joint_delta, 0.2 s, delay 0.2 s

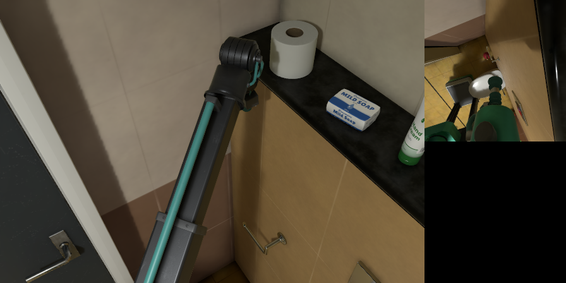R joints 47 117 231 224 0 -103 134, 651 -643 1346, 18 -18 -97, -3 -98 18, 40. Torso joints 602. Camera 25 -311 1996, 64 -24 -73, -41 -91 -6

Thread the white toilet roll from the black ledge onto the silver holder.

R506515480480496627396500
